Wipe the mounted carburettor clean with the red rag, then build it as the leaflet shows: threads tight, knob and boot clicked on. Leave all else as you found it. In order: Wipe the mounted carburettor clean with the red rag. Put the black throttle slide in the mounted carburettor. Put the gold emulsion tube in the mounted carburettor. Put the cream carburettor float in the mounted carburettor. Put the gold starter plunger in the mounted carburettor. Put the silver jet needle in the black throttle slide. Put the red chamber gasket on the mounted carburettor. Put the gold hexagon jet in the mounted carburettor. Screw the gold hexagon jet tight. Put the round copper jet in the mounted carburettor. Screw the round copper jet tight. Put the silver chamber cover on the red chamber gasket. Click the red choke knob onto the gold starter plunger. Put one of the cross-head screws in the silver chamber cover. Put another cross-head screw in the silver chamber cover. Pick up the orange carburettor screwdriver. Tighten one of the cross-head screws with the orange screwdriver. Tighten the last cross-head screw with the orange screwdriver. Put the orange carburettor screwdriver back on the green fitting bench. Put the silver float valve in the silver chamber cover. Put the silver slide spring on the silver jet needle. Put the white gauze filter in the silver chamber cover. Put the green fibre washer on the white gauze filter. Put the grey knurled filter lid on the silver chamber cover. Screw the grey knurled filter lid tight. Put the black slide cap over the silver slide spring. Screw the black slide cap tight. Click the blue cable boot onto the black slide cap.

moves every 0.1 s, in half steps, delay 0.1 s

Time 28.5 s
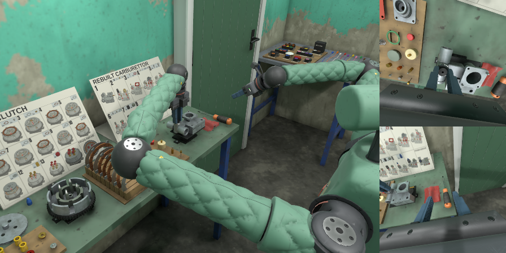C531 R557655579438562548561500579048e710628591 L490673545500600500561500579021e465631422

hold
L500498498
hold
hold
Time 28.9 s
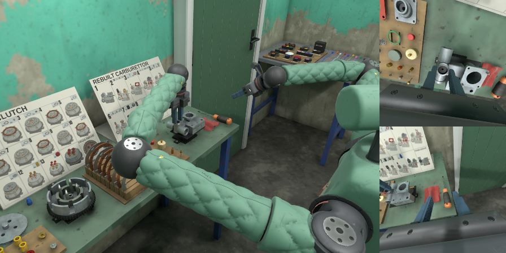C531 R557655579438562548561500579048e710628591 L490673545500600500561500579029e465631422

hold
L501484496
L499474492
L492470475
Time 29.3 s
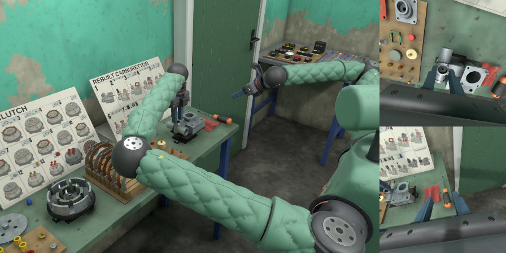C531 R556655579438562548561500579048e710628591 L490671545500600500561500579029e465630421

L481478451
L468496422
L461516403502498500488
L458526398e469524408
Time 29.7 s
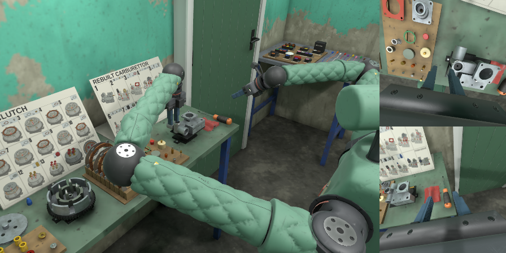C531 R556655579438562548561500579048e710628591 L483670530499600501561500580029e460631406

L460528399500500498500e476520413
L462526401
L460526399
L458528398
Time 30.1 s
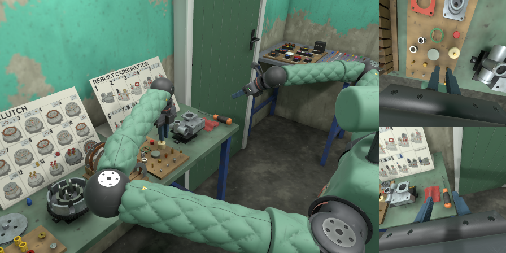C531 R557655579438562548561500579048e711629591 L475677509500600501561499579017e455635384

L460528401
L470528424
L481526451e497518462
L492516475e500504486
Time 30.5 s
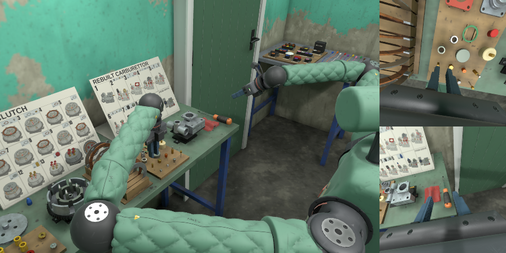C531 R557655579438562548561500579048e711629591 L468683492500600501561499579017e454640367

Le500500498
hold
hold
L499512496
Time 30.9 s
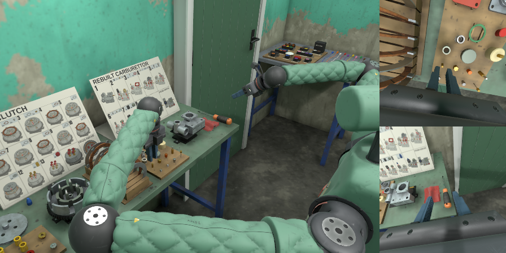C531 R557655579438562548561500579048e711629591 L468684491500600501561499579017e454640366

L499528496
L500532498
L502524498
L502512498
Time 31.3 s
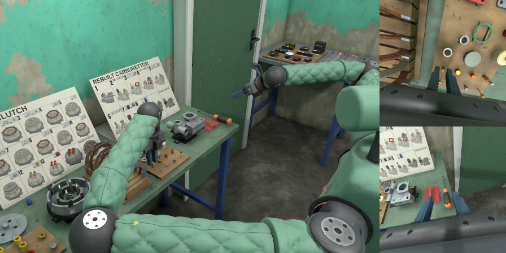C531 R556655579438562548561500579048e710629591 L468690491500600500561499579017e454643365

hold
L500498498
L500498498500500500484
hold
hold
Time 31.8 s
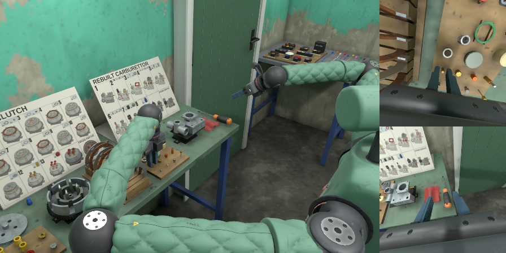C531 R557655579438562548561500579048e711629591 L468691491500600500561500579011e453643366

hold
hold
hold
L501484496
L502470500
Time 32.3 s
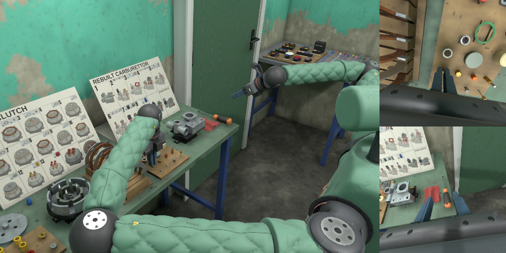C531 R556655579438562548561500579048e711629591 L468690491500600500561500579006e454643366

L513456514
L526448532
L542452555
L555464571e508476592
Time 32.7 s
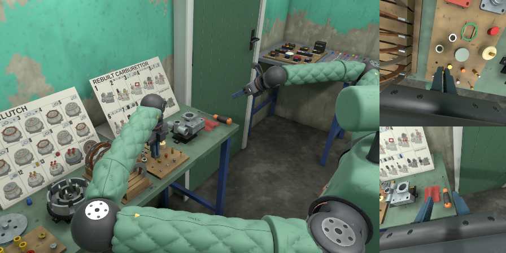C531 R557655579438562548561500579048e711629591 L473681499500600500561500579006e454638374

L563470580
L563468582
L561468581
L563468580
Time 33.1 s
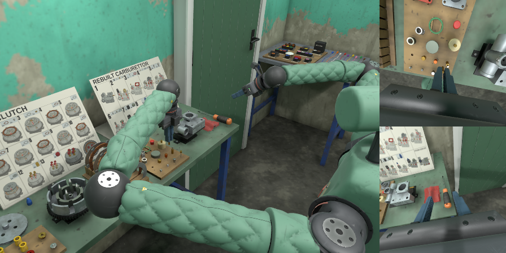C531 R556655579438562548561500579048e710629591 L486674517500600500561500580006e457633395

L563468580e528478603
L563468582
L561468581
L560474577
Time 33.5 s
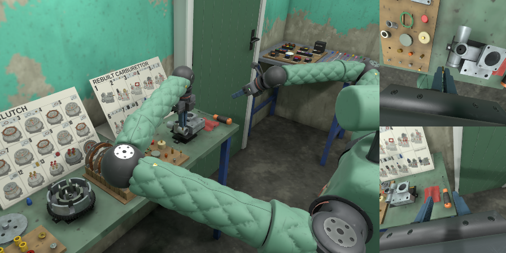C531 R557655579438562548561500579048e710629591 L500668535500600500561500579006e463628415

L542496554
L526516530
L510516510
hold
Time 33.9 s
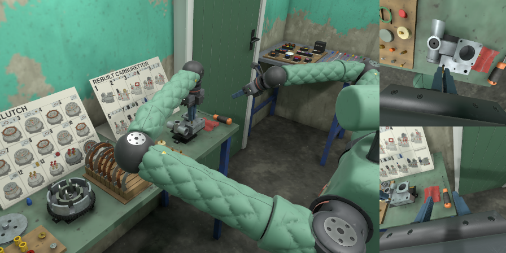C531 R556655579438562548561500579048e710628591 L506670544500600500561500580006e467628424

hold
hold
hold
L500502498
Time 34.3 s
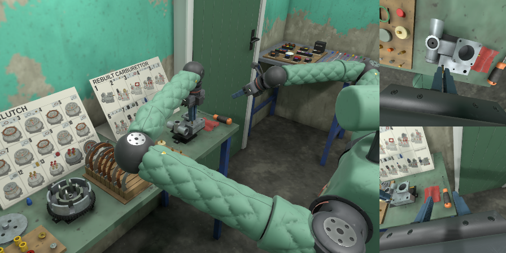C531 R557655579438562548561500579048e710629591 L506670544500600500561500579006e467628424

L499508496
L501510496
L501508496
L502506498
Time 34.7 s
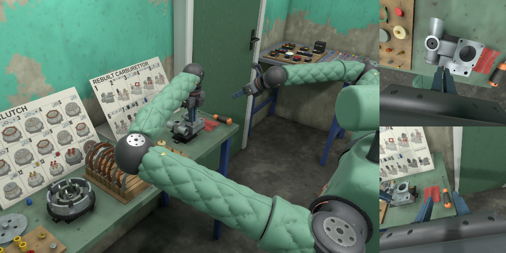C531 R556655579438562548561500579048e710629591 L506672544500600500561500579006e467630424

L500508498
L500510498
L499510496
L501508496
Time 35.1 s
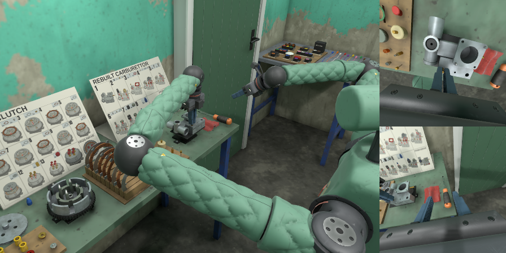C531 R557655579438562548561500579048e710629591 L506675544500600500561500579006e466631424

L502508498
L500506498
L500502498
hold
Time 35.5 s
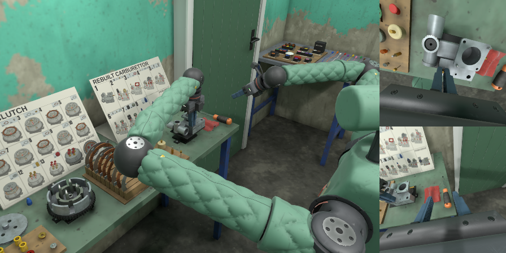C531 R557655579438562548561500579048e710629591 L506677544500600500561500579006e466632424

hold
L501496496500500502510
L501496496500500502508
L500498498500500500500
L500498498
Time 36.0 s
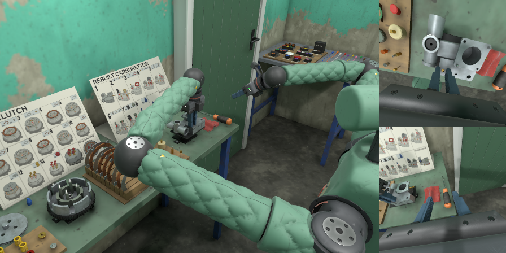C531 R557655579438562548561500579048e710629591 L506676544499600500561500579014e466632424

hold
hold
hold
L502484498
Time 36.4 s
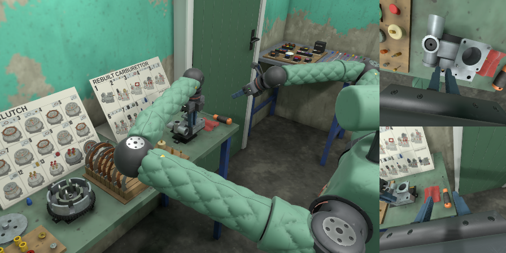C531 R557655579438562548561500579048e710629591 L506677544500600500561500579014e466632424

L499472496
L488460490
L472456481
L447476467e489494470
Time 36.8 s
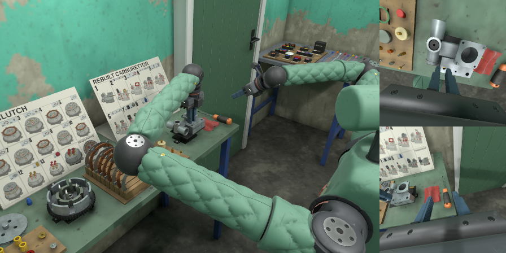C531 R557655579438562548561500579048e710629591 L503669542500600500561500579014e466629422

L427502454500500500504
L416516448
L416518450
L421518453
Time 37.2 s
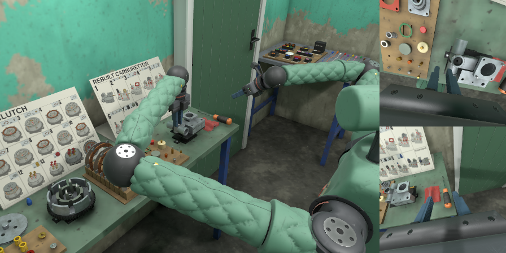C531 R556655579438562548561500579048e710629591 L486672532500600500561500579018e461631409

L427518454
L447526467
L468530479
L488520492
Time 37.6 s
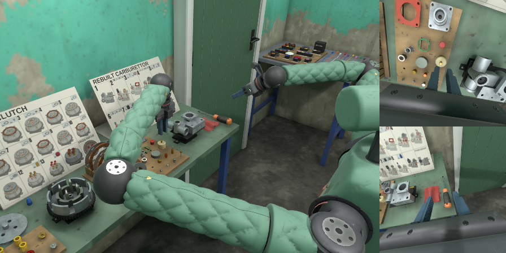C531 R557655579438562548561500579048e711629591 L474678526500600500561500579018e458636400

hold
L502498498
hold
L501500496
L501514496
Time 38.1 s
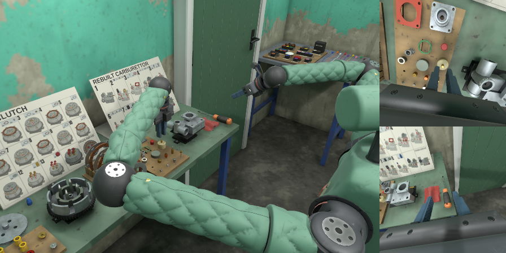C531 R557655579438562548561500579048e710629591 L474679525500600500561500579018e457636400

L500530498e499516508
L500534498
L502528498
L502514498
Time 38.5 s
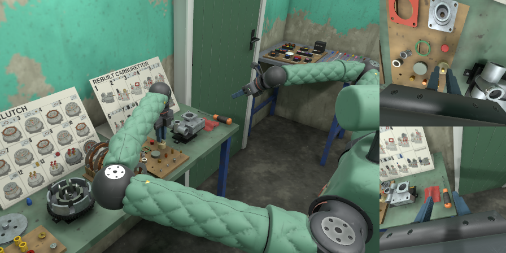C531 R556655579438562548561500579048e710629591 L474686525500600500561500580018e457639400

hold
hold
L501496496500500500483
hold
L500498498
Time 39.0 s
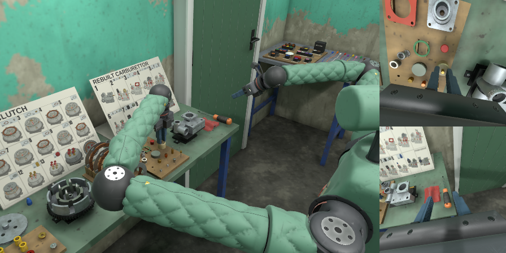C531 R557655579438562548561500579048e710629591 L474687525500600500561500580007e457639400

hold
hold
hold
L502490498
L502480498
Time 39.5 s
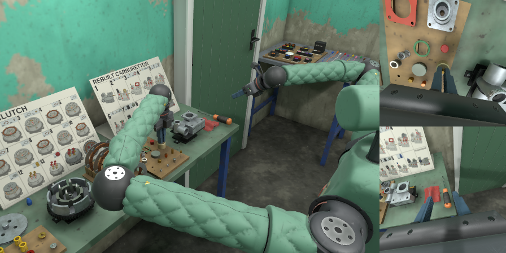C531 R556655579438562548561500579048e710629591 L474686525500600500561500579007e457639400

L502460498
L505442503
L517426517
L530422531
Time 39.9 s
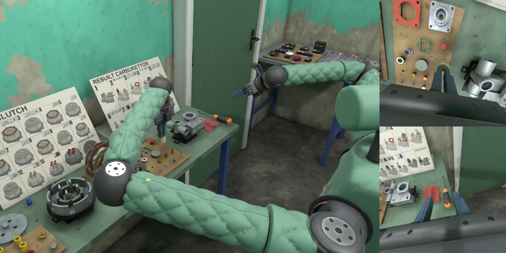C531 R557655579438562548561500579048e711629591 L475675527500600500561500580007e458634402

L543432549e526466566
L554446562e532468580
L558458565
L559458567
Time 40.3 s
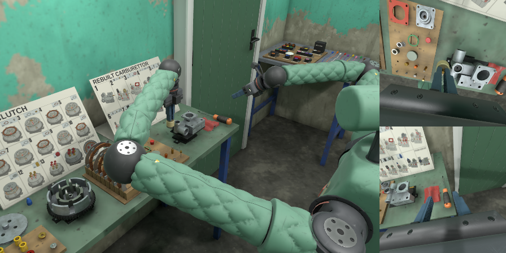C531 R557655579438562548561500579048e710629591 L486663540500600499561501579007e464626417

L559460569
L561464568
L558482565
L553500560
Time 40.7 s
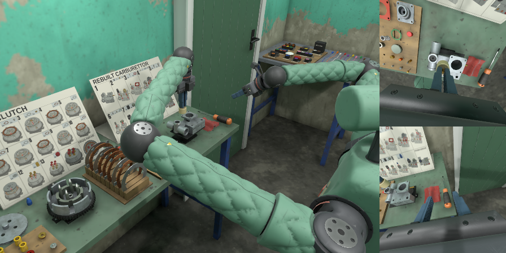C531 R557655579438562548561500579048e710629591 L499657556500600500561500579007e473622433

L533524537
L512534512
L500524498
L499506496
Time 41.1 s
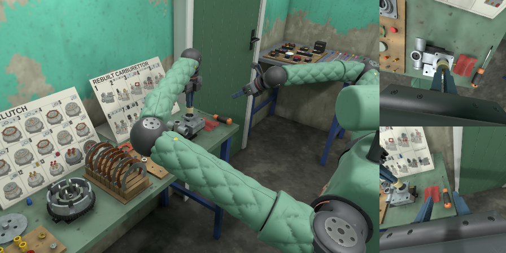C531 R556655579438562548561500579048e710628591 L503663561500600500561500580007e475625438

hold
hold
hold
L499502496
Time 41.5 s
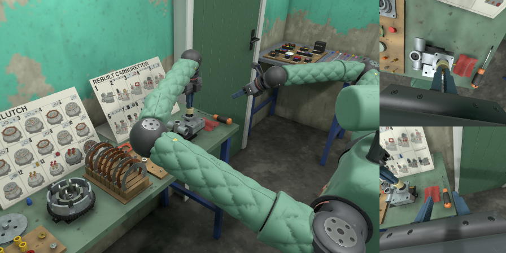C531 R557655579438562548561500579048e710629591 L503663561500600500561500579007e475625439

L499506496
L501508496
L501508496
L501508496
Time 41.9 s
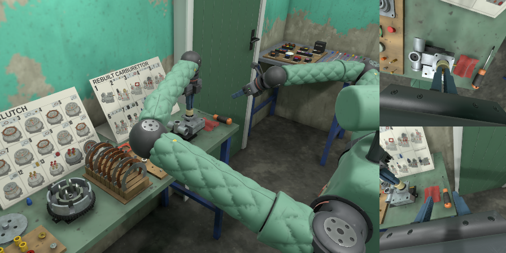C531 R556655579438562548561500579048e710629591 L503665561500600500561500579007e475626438

L502508498
L500508498
L500508498
L501508496
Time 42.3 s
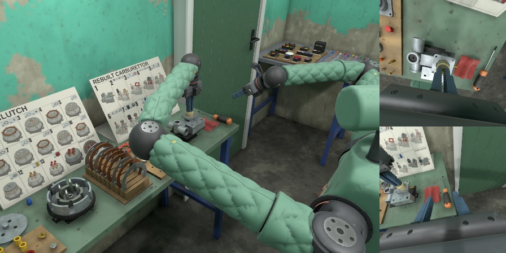C531 R557655579438562548561500579048e710629591 L503668561500600500561500580007e474628438

L501508496
L500508498
L500508498
L502508498
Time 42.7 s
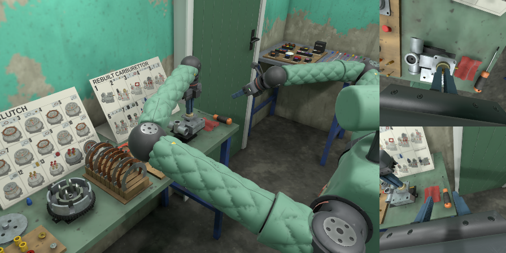C531 R557655579438562548561500579048e710629591 L503670561500600500561500579007e474629438

L502508498
L502508498e503508508
L501508496e504506509
L499508496
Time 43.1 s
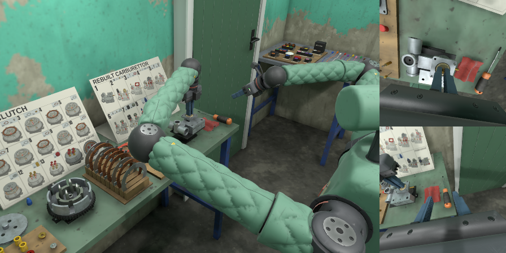C531 R557655579438562548561500579048e710628591 L503673561500600500561500580007e474629438

L500508498
L502508498
L502508498
L501508496
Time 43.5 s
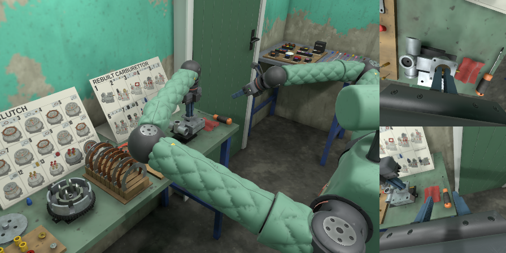C531 R557655579438562548561500579048e710628591 L503675561500600500561500579007e473630438

L499508496
L500506498
hold
hold
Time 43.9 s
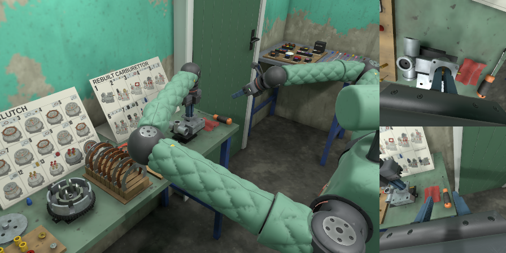C531 R557655579438562548561500579048e710628591 L503677561500600500561500580007e473631438

L502496498502500500510
L501496496500500500505
L501498496500500500500
hold
L500496498
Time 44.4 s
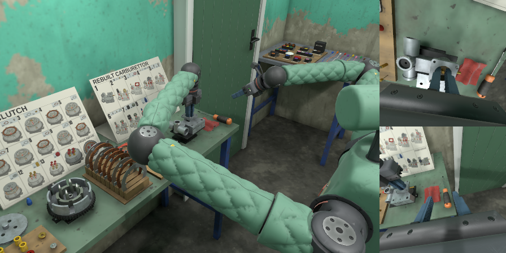C531 R557655579438562548561500579048e710628591 L503677561500600500561500579012e473632438

hold
hold
L501494496
L502482498
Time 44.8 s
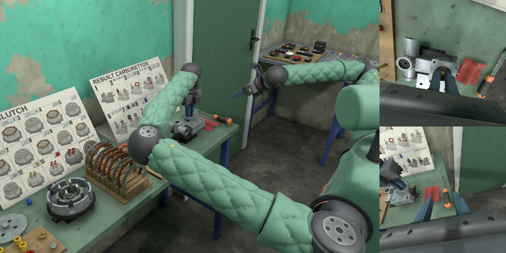C531 R557655579438562548561500579048e710628591 L503677561500600500561500579012e473631438

L499468496
L495452485
L490444469
L480464443
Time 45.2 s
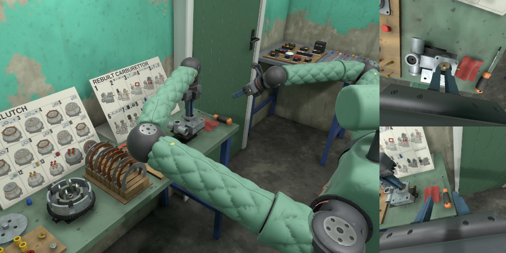C531 R557655579438562548561500579048e710628591 L502668558500600500561500579012e473627435

L469494416500500500504
L463516405
L465522407
L467522406e465520419
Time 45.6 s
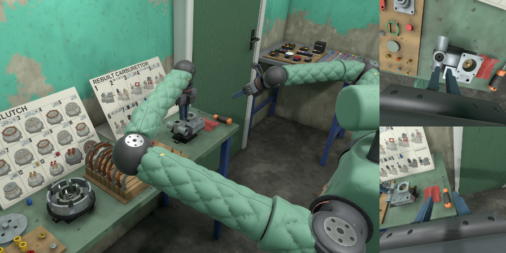C531 R556655579438562548561500579048e710628591 L495670540500600500561500579016e464629418

L465524407e469518418
L465522407e474518419
L468524410
L476526435
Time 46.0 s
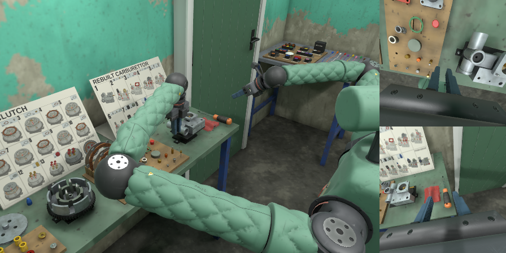C531 R557655579438562548561500579048e710629591 L488675520499600501561500579016e458632397

L487530462
L495520485
hold
hold
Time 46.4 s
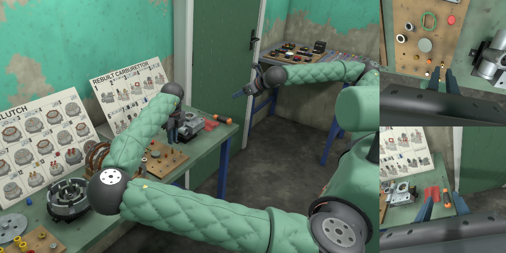C531 R557655579438562548561500579048e711629591 L486680515500600500561500579016e456635393

hold
hold
hold
L499514496
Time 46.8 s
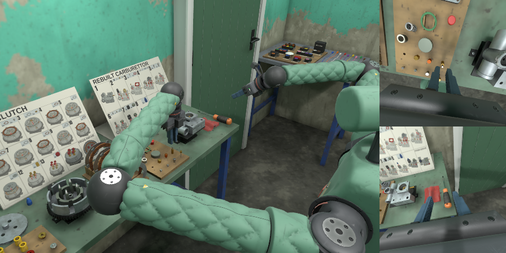C531 R556655579438562548561500579048e710629591 L486680515500600500561500579016e456635393

L501530496
L501536496
L499528496
L499516496
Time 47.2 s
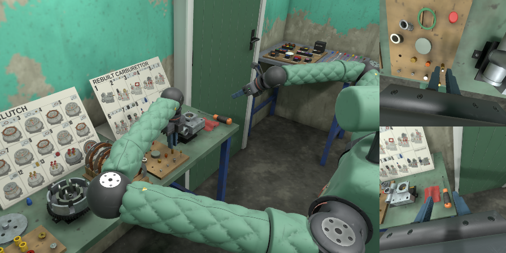C531 R556655579438562548561500579048e710629591 L486687515500600500561500579016e456639392

hold
L502498498
L502498498500500500485
hold
hold
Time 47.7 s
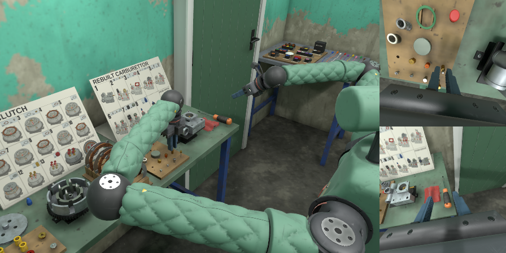C531 R557655579438562548561500579048e710629591 L486688515500600500561500579005e456639392

hold
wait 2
L500484498
L502468498
L505448503
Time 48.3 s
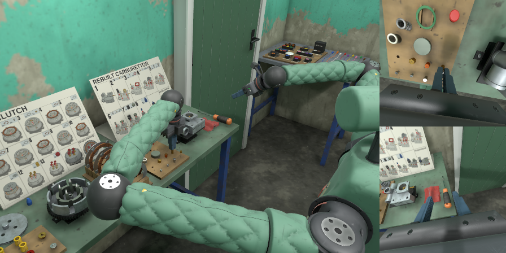C531 R556655579438562548561500579048e710629591 L486686515500600500561500579004e456638392

L510434510
L526432532e514466546
L542438552e520468568
L552450566e527472587
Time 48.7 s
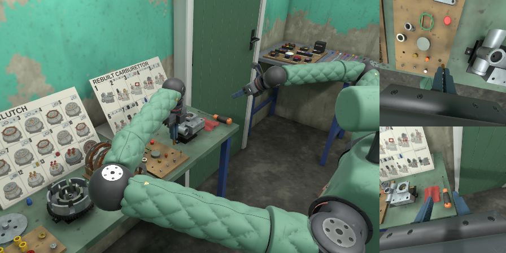C531 R557655579438562548561500579048e711629591 L490673520500600500561500579004e459630401

L555464571e530482590
L560466575e535482595
L557468571
L557468571
